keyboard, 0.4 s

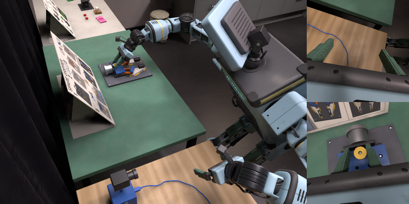R -215 867 1203, -64 71 -28, -40 0 92, 37. L 218 778 472, -34 71 62, 87 0 48, 110. Base. Camera 938, 1 70 71, 100 -1 0

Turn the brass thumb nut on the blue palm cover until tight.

R> r1 x2
